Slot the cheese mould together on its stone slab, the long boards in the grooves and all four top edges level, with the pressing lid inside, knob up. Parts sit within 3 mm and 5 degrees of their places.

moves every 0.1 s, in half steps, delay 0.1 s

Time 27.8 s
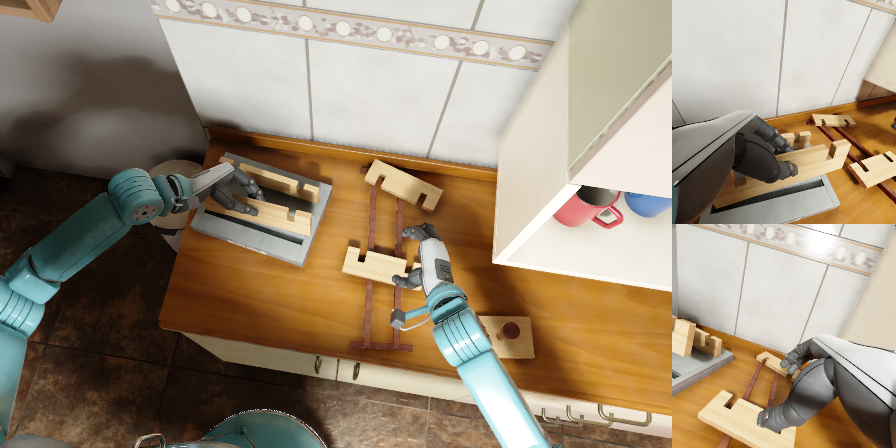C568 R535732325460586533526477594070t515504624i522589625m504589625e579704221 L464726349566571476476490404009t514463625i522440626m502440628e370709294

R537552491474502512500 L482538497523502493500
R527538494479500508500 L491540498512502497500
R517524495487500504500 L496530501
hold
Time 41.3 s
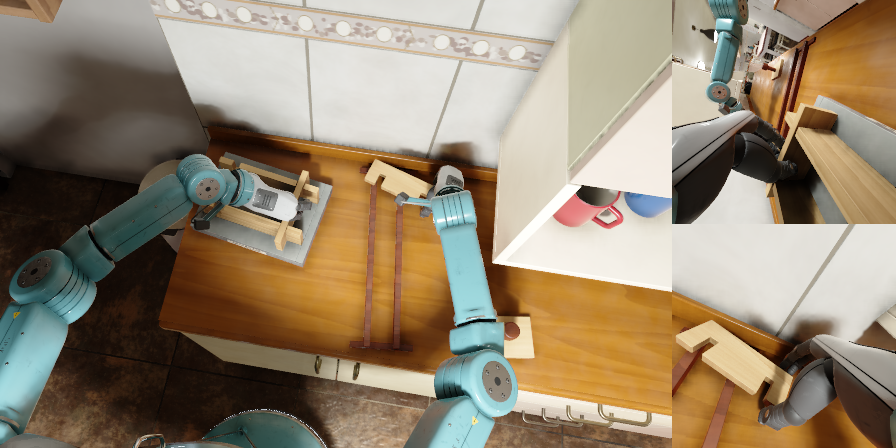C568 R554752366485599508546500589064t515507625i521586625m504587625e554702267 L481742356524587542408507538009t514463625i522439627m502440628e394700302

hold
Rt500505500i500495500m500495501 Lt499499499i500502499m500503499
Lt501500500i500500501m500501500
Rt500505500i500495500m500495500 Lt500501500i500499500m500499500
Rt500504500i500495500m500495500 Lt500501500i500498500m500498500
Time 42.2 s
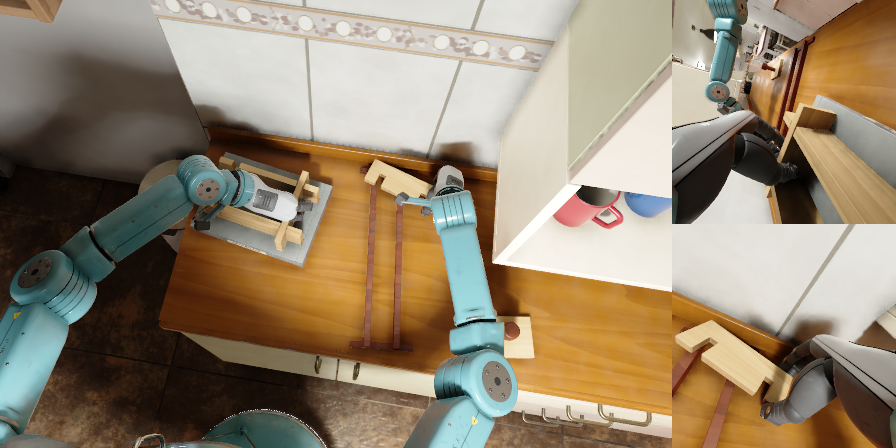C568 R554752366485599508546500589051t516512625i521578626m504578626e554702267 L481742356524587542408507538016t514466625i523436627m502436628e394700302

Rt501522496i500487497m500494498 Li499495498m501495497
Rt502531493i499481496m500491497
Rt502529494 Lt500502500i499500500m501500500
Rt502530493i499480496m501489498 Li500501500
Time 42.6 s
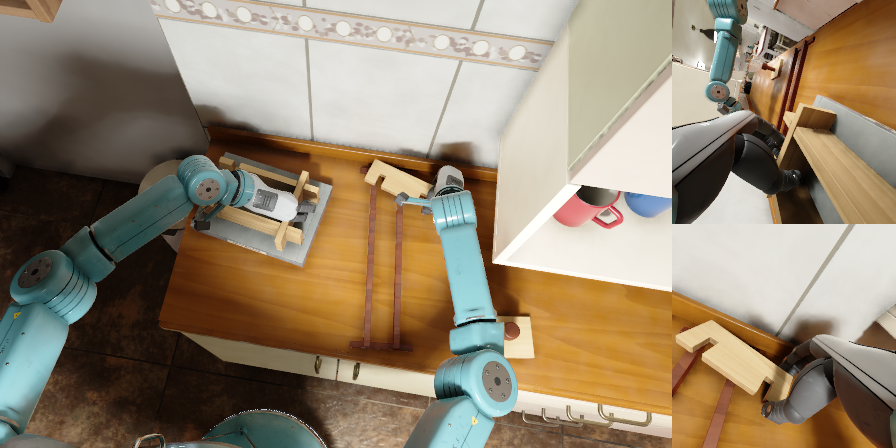C568 R554752366485599508546500589047t515515624i521577625m504578625e554702267 L481742356524587542408507538030t515475624i521430625m503430625e394700302

R500490500 L499490498
R500472500 L496472495m500501500
R493452490502498501500 L495450489497502497500
R478438475505494503500 L495430483491506492500
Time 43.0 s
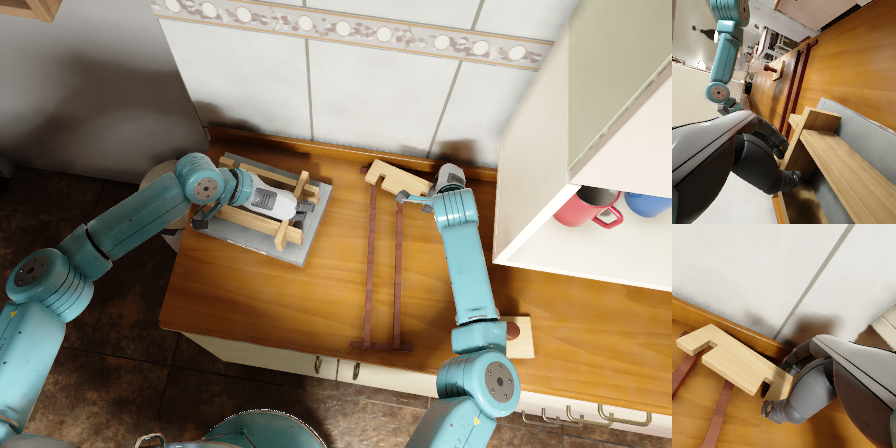C568 R554750366485599508546500589047t515515624i521577625m504577625e555701267 L481739355524587542408507538030t515476625i521431625m504431626e393699302

R462440455507488504500e551492455 L497424476485510486500
R443452436510482505500 L498434471479512479500
R433464424512478507500 L499444469476514476500
R432464424515474508500 L499450469476516474500
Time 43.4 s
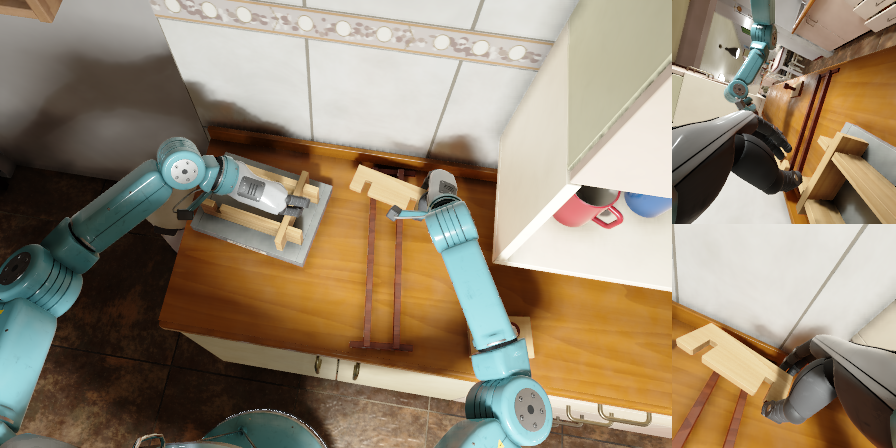C568 R544737355481597513537495593047t515515624i521577625m504577625e565700258 L481723349538588529413523543030t515476625i521431625m504431626e390696303

R436462431515472508500 L500452471476516474500
R441460442517470508500 L502452470476514474500
R449460455517468509500 L502450470476514474500
R459460466520468511500 L502452470476514474500e504504499
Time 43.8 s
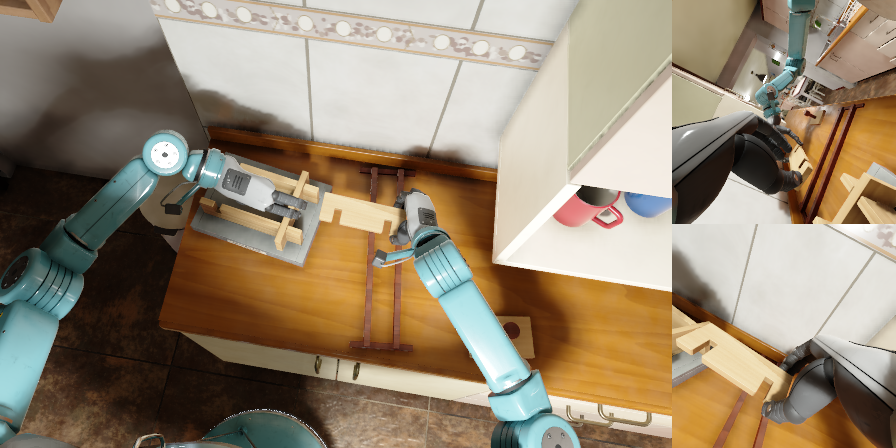C568 R531729342473594520518484597047t515515624i521577625m504577625e573700246 L481712342557582508425547546030t515476625i521431625m504431626e390698302

R463460475519468509500 L502452470476514474500
R467460481517468509500 L500452471476516476500
R470462482517468509500 L502454470476516476500
R472462483519468509500 L502454472476514476500
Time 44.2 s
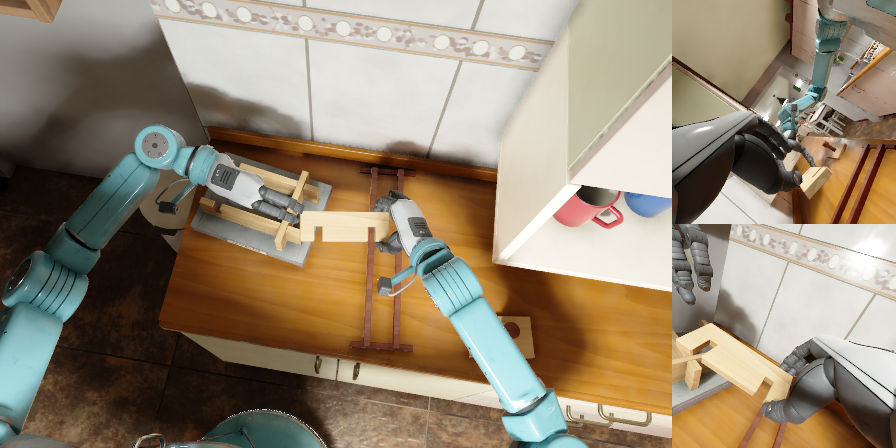C568 R522720337462589525496472596047t515515624i521577625m504577625e577698239 L482701335571570488440568543030t515476625i521431625m504431626e391700302

R472462483519468509500 L503460474479512477500
R470460484517470509500 L501470481485510484500
R471462486517470509500 L500484487489506491500
R471464486519470509500 L501494496494502495500
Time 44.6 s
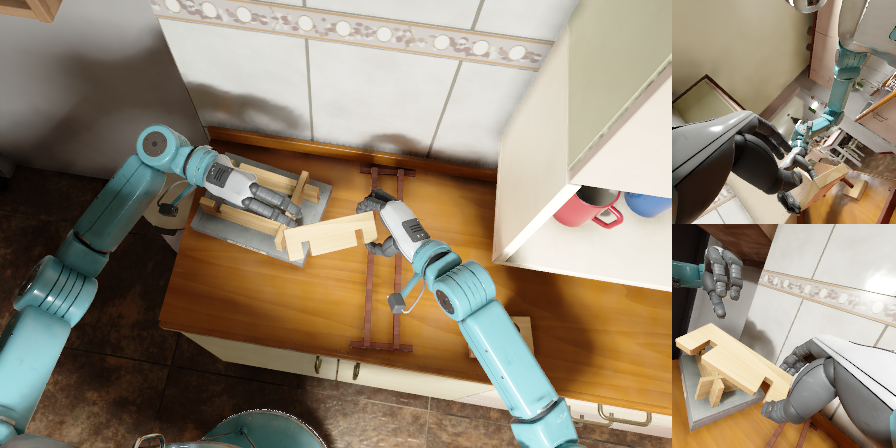C568 R516712333451583527477458588047t515515624i521577625m504577625e579696236 L483693329578556473454581537030t515476625i521431625m504431626e394703301

R475468487517474508500e499502502
R482476489512480505500e499502502 L500500500
R490486495507488504500e497504503
R495494497
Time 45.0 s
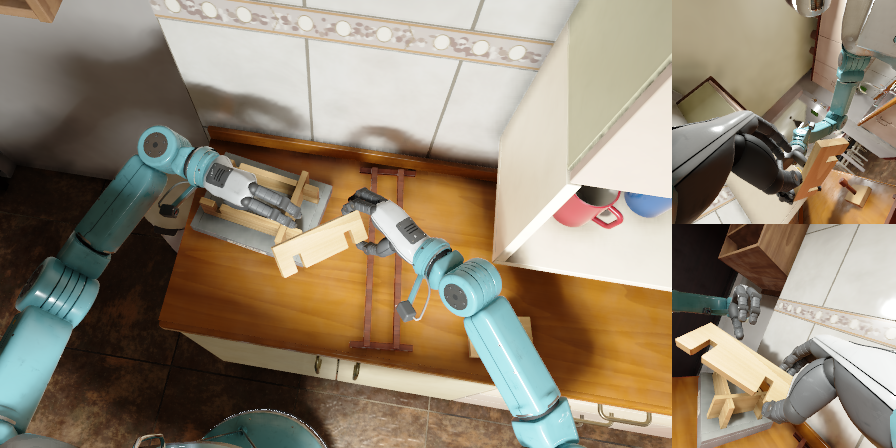C568 R511706331443578527466448578047t515515624i521577625m504577625e579697237 L483693329579555472456582536030t515476625i521431625m504431626e395703300

hold
hold
hold
L513512496501502498500t500498499m500501499
L528524490503504497500t501494499i500502500m500502499
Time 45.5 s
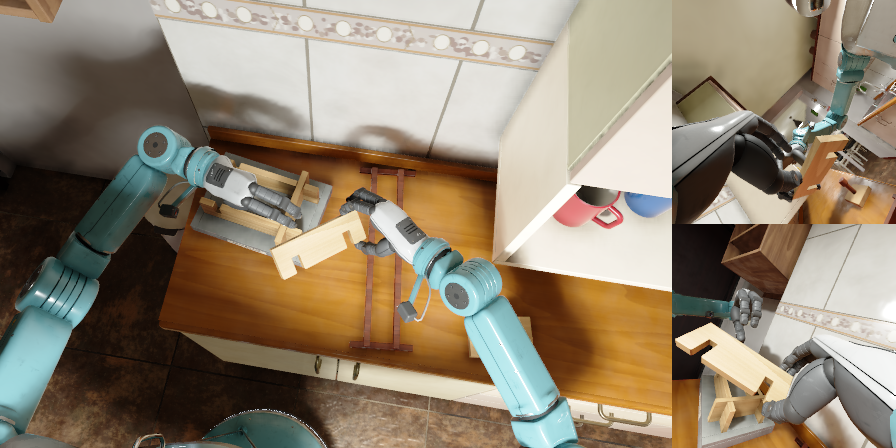C568 R511705330442577527465447577047t515515624i521577625m504577625e578697237 L483693329579555472455582536030t515476625i521431625m504431626e395703300

L542530486503504497500t500497500i500501500m500503500
L545532484503502497500m500501500
L540530486t500494499i499504499m500502500
L532522488t500499500i499500500m500501500
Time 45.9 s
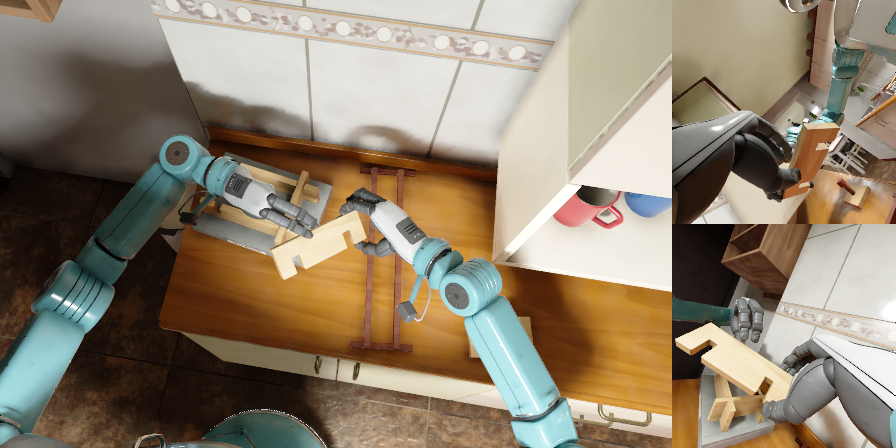C568 R511705330442577527465447577047t515515624i521577625m504577625e578697237 L490699326579554471458582539024t515472624i521432625m504434625e401705299

L519510494t500495499i500503500m500502500
L506504498t500503501i500500501m500500501
Lm500499500
Lm500499500
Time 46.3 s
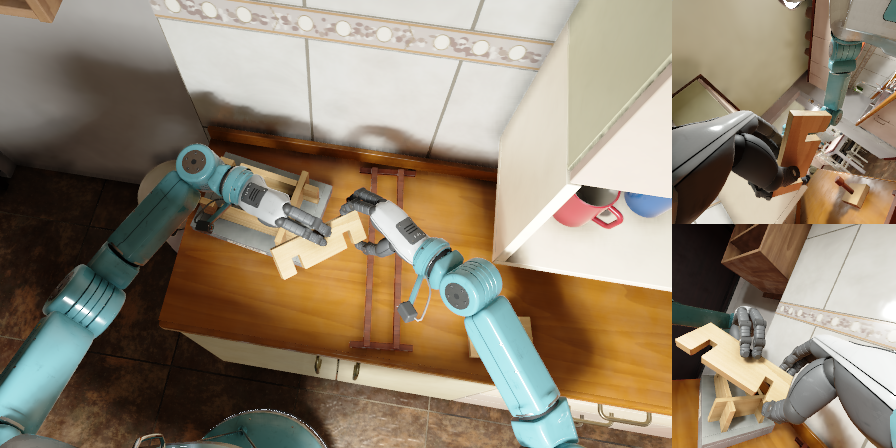C568 R511705330442577527465447577047t515515624i521577625m504577625e578697237 L495702325579554471459582539019t515469624i521435625m504435625e404706298

Lt500495500i501503500m500504500
Lt500495500m500504500
Li501503500
Lt500495500i500503500m500504500
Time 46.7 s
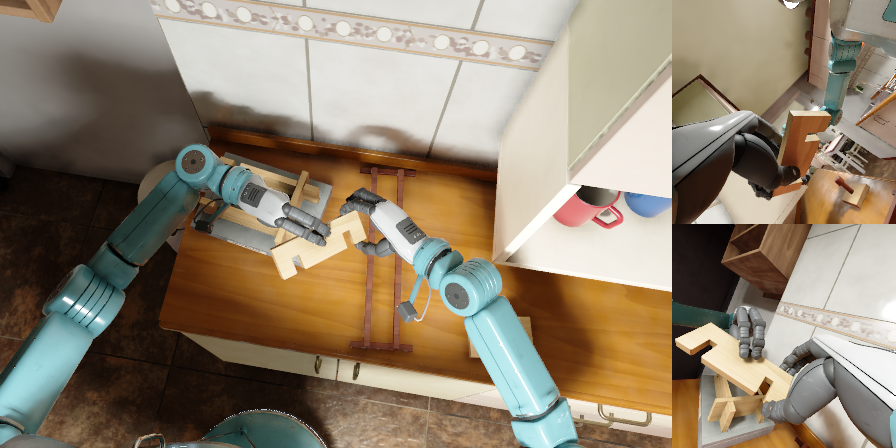C568 R511705330442577527465447577047t515515624i521577625m504577625e578697237 L495702325579554471459582539016t515468625i522436626m504437625e404706298

Lt501494500i500503500
Li500503500m500504500
Lt501492499i500503500m500504500
Lt500490497
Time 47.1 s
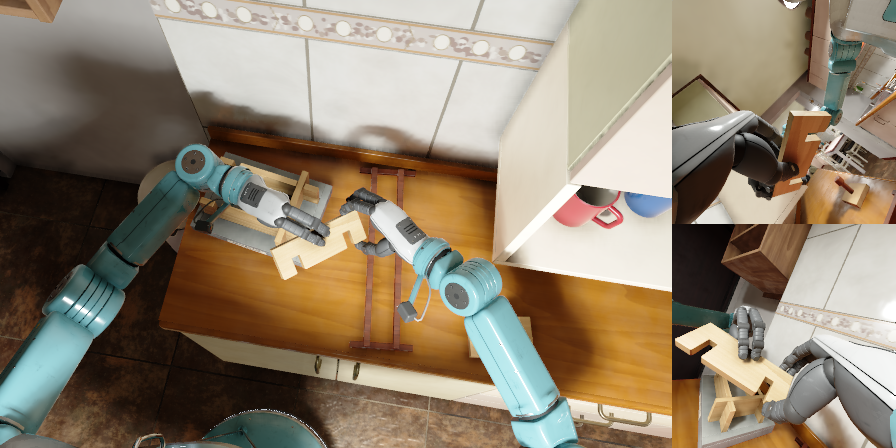C568 R511705330442577527465447577047t515515624i521577625m504577625e578697237 L495702325579554471459582539010t516464625i522439626m504439626e404706298

Rt504530493i500481496m499489497 Lt500489497i499503500m500504500
hold
Lt499489497
Li500503500
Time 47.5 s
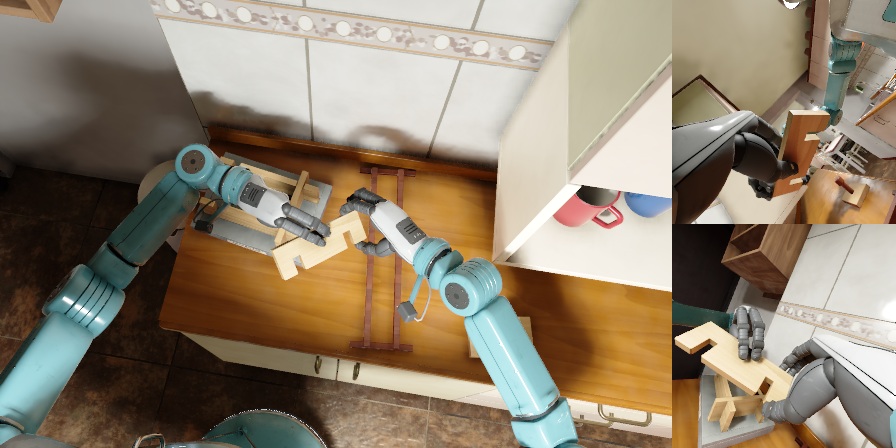C568 R511705330442577527465447577047t515515624i521577625m504577625e578697237 L495702325579554471459582539009t515462625i522439627m504439627e404706298

hold
Rt503523495i500485497m501492498
Rt501508499i500495499m500497499
Rt500499500i500501500m500501500
Rt500499500i500502500
Rt500499500i500502500m500502500
Rt500499500i500502500m500503500
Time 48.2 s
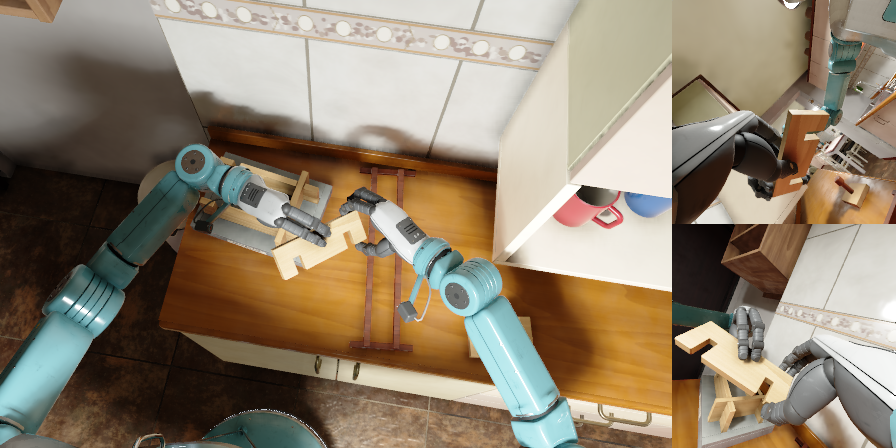C568 R511705330442577527465447577051t515512624i521578625m503578625e578697237 L495702325579554471459582539009t515462625i522438628m504439628e404706298

Rt500495500i500505500m500506500
Ri500506500m500506500
Rt500497500m501504500
Ri500502500
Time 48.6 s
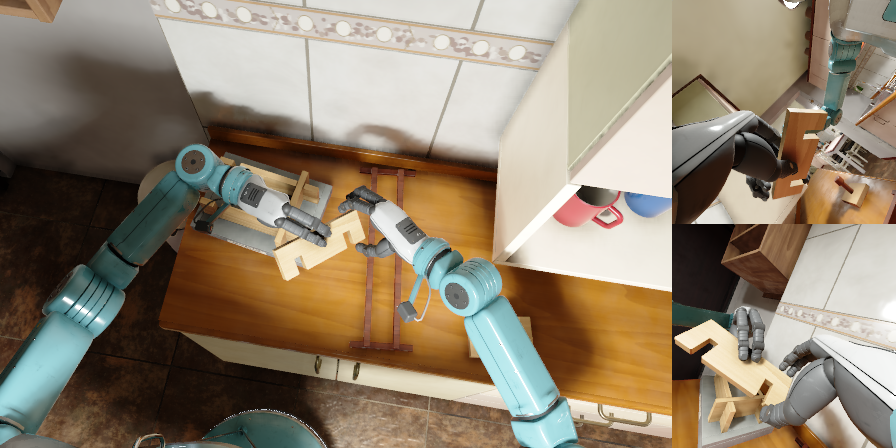C568 R510705330442577527465447577060t515508624i521583625m503584625e578697237 L495702325579554471458582539008t515461625i522438628m504438628e404706298

R502498499t500501500
R514490498
R532480495501498498500 L498500501
R556480483504492493500 L490504509505496503500
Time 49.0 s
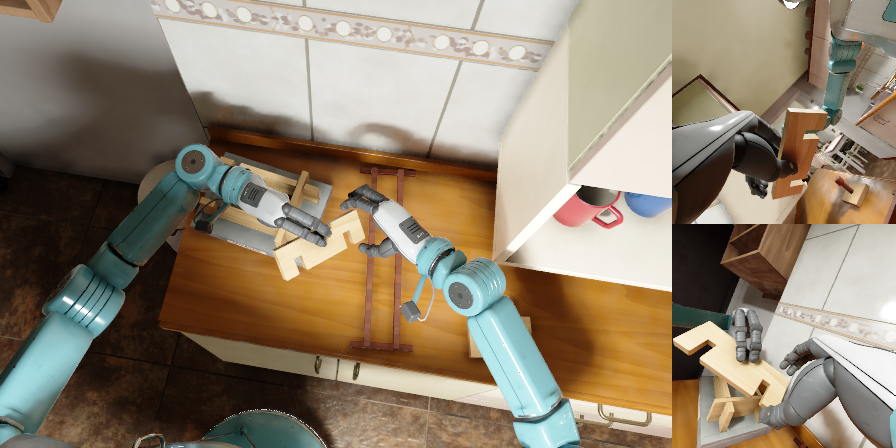C568 R513703330442577527465447577062t515508624i521585625m504585625e579697236 L495702325579554471459582539008t515461625i522438628m504438628e404706298

R575488471508484485500 L477508519511492509500
R583502463513480480500 L461512530517488516500e453488512
R580512460516476476500 L449516540522484518500e443486513
R575518459515476475500 L443520546527482519500e442486509
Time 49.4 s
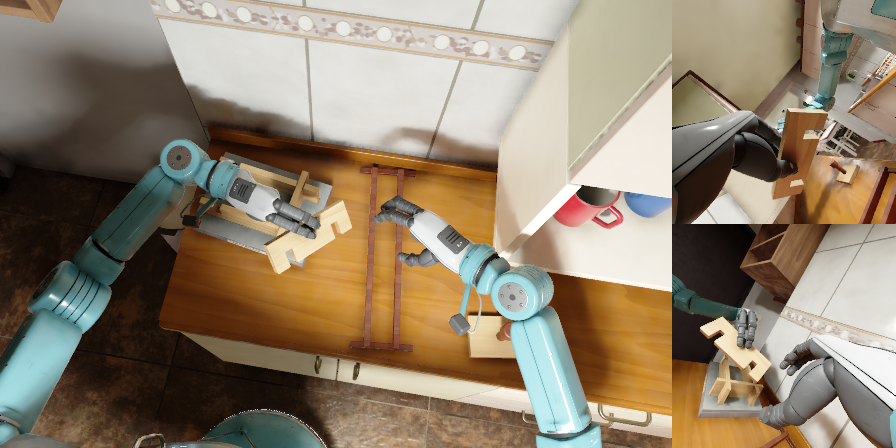C568 R528702324448581526450446568061t515508624i521585625m504585625e581694230 L488704330576562482449575543008t515461625i522438628m504438628e399705299

R573522459515476475500 L443520546527482521500e445486506
R569526459515476475500 L443520546527482521500e447484505
R563528460515474475500 L443520546525482522500e449484505
R559530461515474475500 L443520546525482522500e452484502
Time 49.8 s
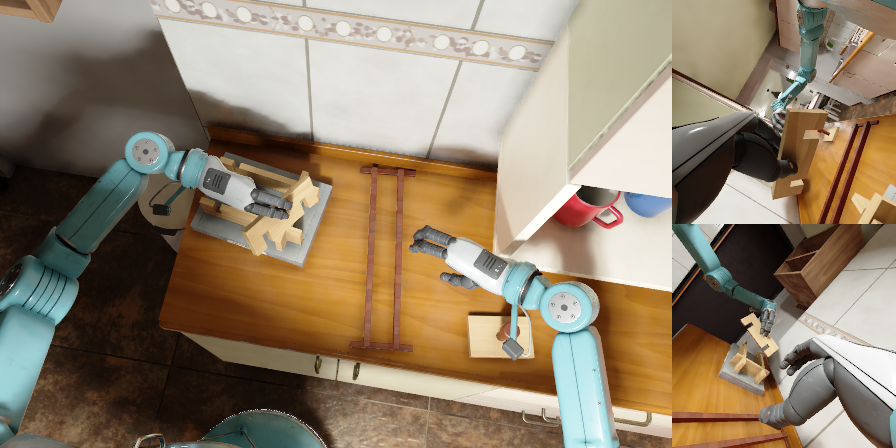C568 R544707315459587528430450551061t515508624i521585625m504585625e583692223 L476709341567574506433556548008t515461625i522438628m504438628e387702301

R555532461515476475500 L445522548527482521500e456484499
R553532461515476475500 L445522546527482521500
R551532462515476475500 L445522546525482522500
R551532462515476475500 L445524548525482522500
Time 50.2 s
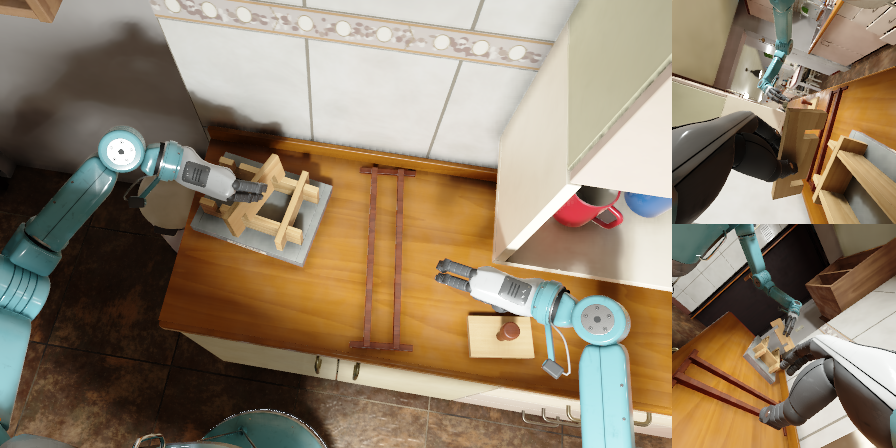C568 R556714307469590532414460531061t515508624i521585625m504585625e584689218 L463714352552580529419535547008t515461625i522438628m504438628e377699300

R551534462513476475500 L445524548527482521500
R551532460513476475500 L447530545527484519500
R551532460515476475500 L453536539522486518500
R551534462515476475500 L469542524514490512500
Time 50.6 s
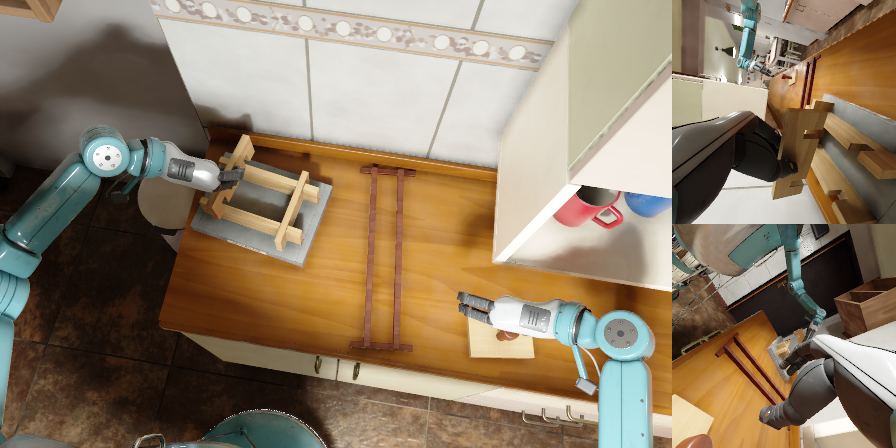C568 R568721299480590538404474511061t515508624i521585625m504585625e585686214 L451720363535579550410514541008t515461625i522438628m504438628e370698299

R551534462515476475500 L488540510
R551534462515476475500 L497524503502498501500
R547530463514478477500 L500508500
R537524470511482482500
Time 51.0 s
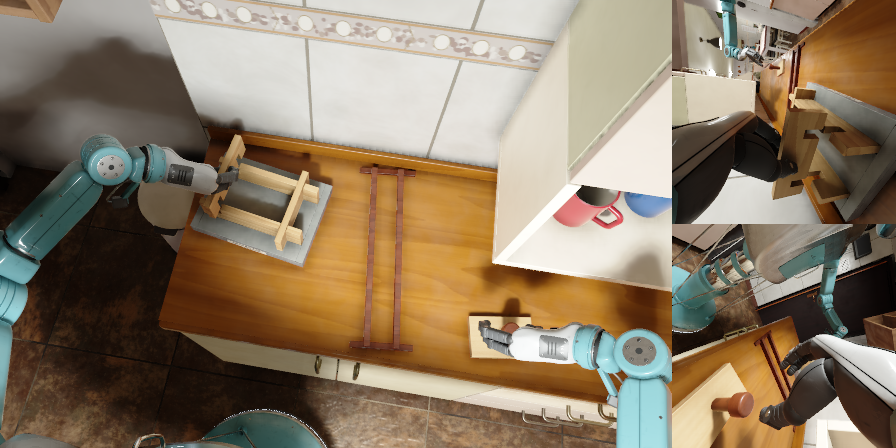C568 R579728291489588546401491492061t515508624i521585625m504585625e586680209 L448727366530578555408508539008t515461625i522437628m504438628e368700298

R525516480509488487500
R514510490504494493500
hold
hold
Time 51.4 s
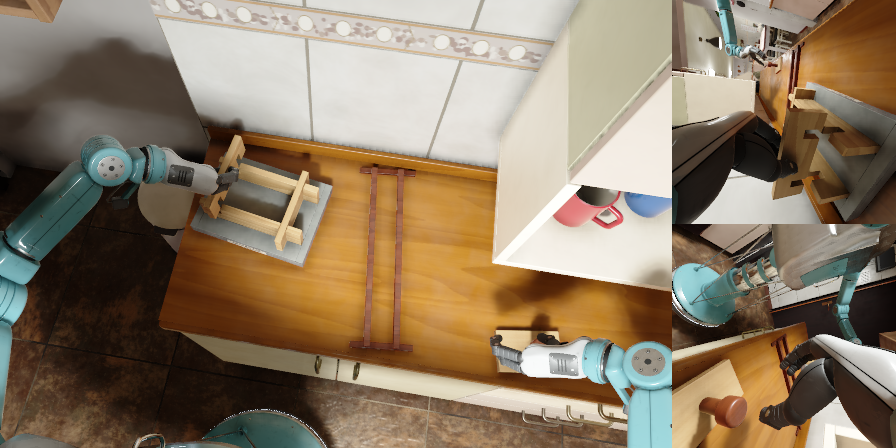C568 R584731287492586550401500484061t515508624i521585625m504585625e586673207 L448727365530578555408508538008t515461625i522437628m504438628e368700297

hold
hold
R516500491t500505500i500495500m500495500
R534500481500502500500
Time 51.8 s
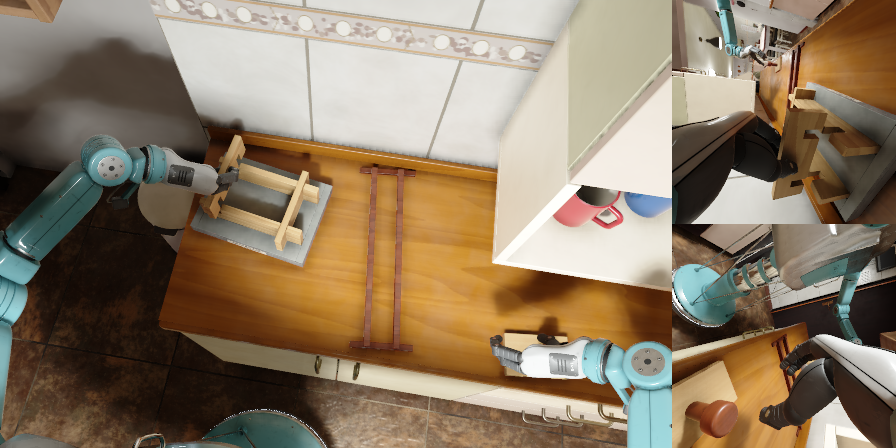C568 R584731287492587549401500484061t515508624i521585625m504585625e586674207 L448727365530578555408508539008t515461625i522437628m504438628e368700297

R554500469500504500500t500505500m500495500
R564500464500506500500t500503500i500498500m500499500
R557498468t501510499i500493499m500497499
R541500475500504500500t500501500i500499500m500499500
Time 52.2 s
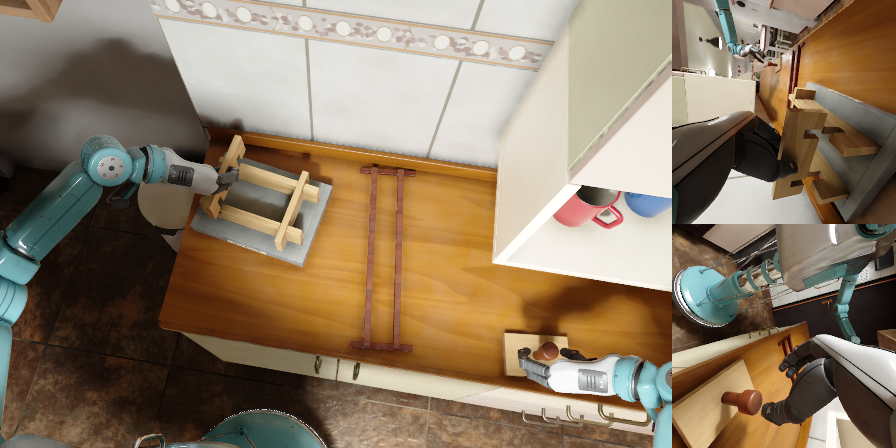C568 R596731281493587550401500487051t515514624i521580625m504580625e586670207 L448727365530578555408508539008t515461625i522437628m504438628e368700298

R521500487
R507500496
hold
hold
R500512508 L496506501501502504500
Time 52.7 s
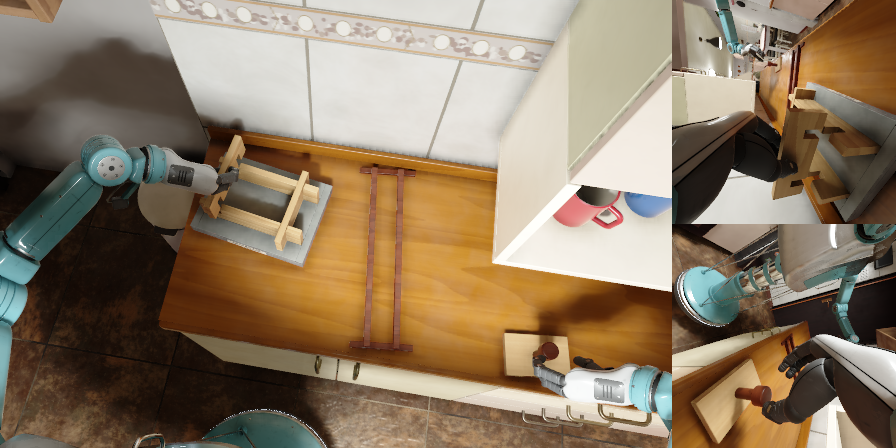C568 R600731278494586550401500488049t515515624i521579625m504579625e586670207 L448727365530578555408508539008t515461625i522437628m504438628e368700297

R498526515 L494514502502506506500
R497534520 L498526501
R498534521 L500534500
R497530520 L499534498
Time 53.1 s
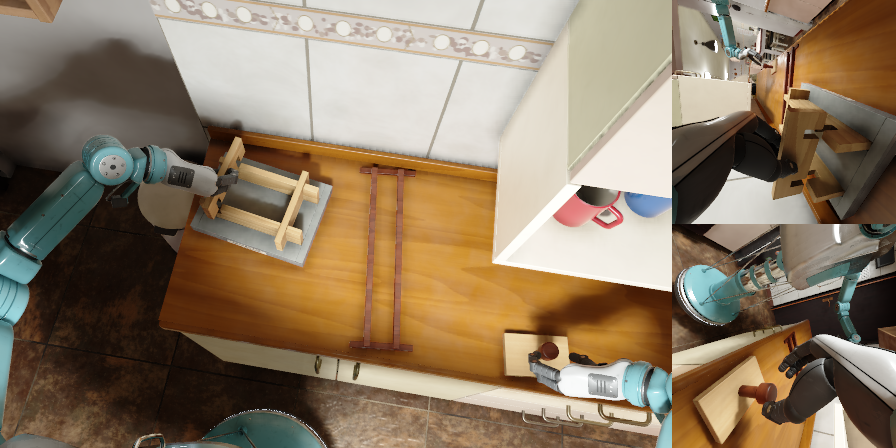C568 R599735281494586550401500488049t515515624i521579625m504579625e586679208 L448730366529579554409506541008t515461625i522437628m504438628e368701297

R498524515 L499530498e497506497
R500514506 L500526500e499504498
L498522501
L500522500
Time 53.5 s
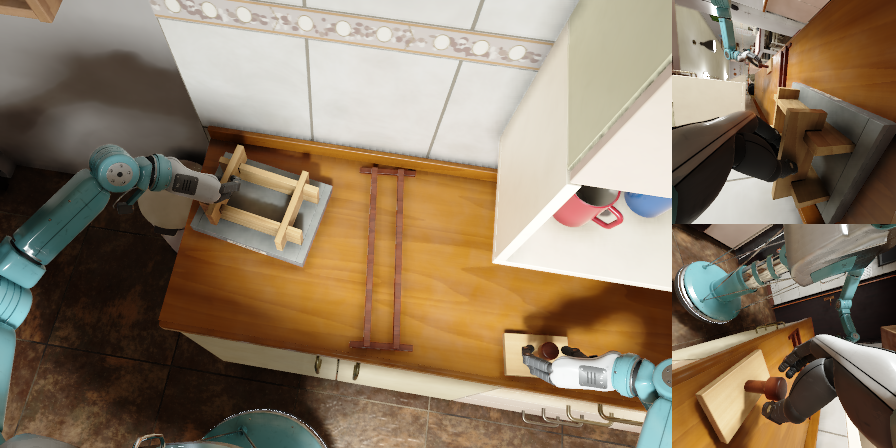C568 R599740284494586550401500488049t515515624i521579625m504579625e585686211 L447736366529579555409505541008t515461625i522437628m504438628e369703297

L500522500
L500520500
L500518500
L500510500
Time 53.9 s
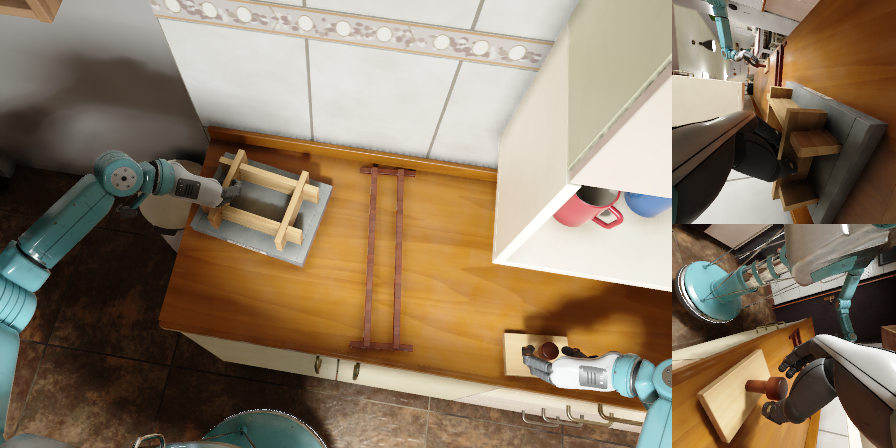C568 R599740284494586550401500488049t515515624i521579625m504579625e585686211 L447741365529579554409506541008t515461625i522437628m504438628e369705296

hold
hold
Rt500505500i500495500m500495500 Lt499500499i500502499m500503499
Lt501500500i500501500m500501500
Rm500495500 Lt500501500i500499500m500499500
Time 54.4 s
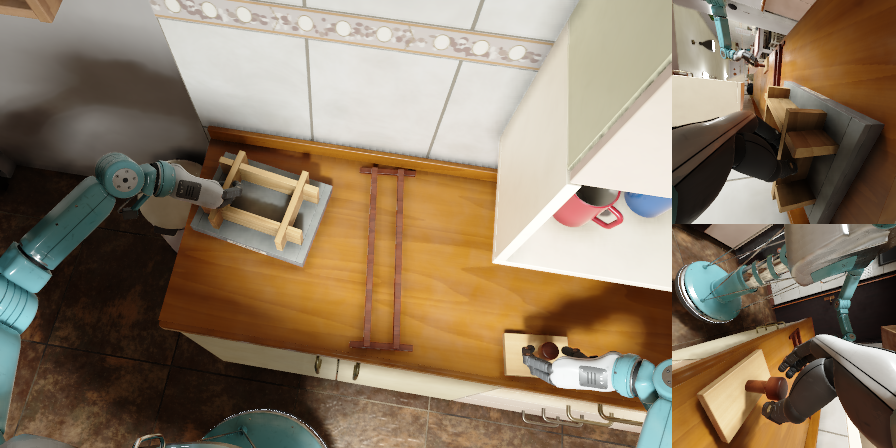C568 R599740284494586550401500488048t515515624i521578625m504578625e585686211 L447742365529579555409506541009t515462625i522437628m504438628e370705296

Rt500504500i500496500m500495500 Lt500501500i500498500m500498500
Rt500504500i500496500m500495500 Lt500501500i500497500m500497500
Rt500504500i500496500m500495500 Lt500502500i500497500m500497500
Rt500504500i500496500m500495500 Lt500508500i500495499m500494499
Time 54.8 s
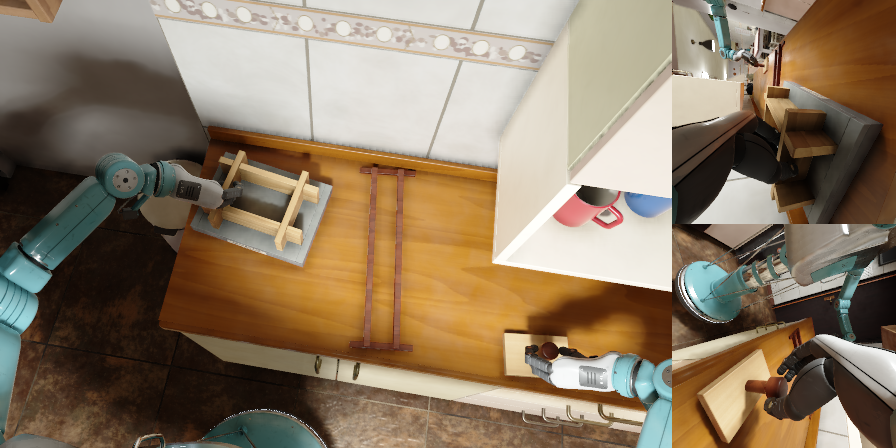C568 R599740284494586550401500488036t515521624i521572625m504571625e585686211 L447743365529579554409506541013t515464625i522436628m503436628e370705296

Rt500504500i500496500m500495500 Lt500512499i499494498m501492497
Rt500505500i500496500m500495500 Li499496498m501496497
Rt500499500i500496500m500495500 Lt500506499i500498499
Rt500499500i500496500m500500499 Li500501500m500501500
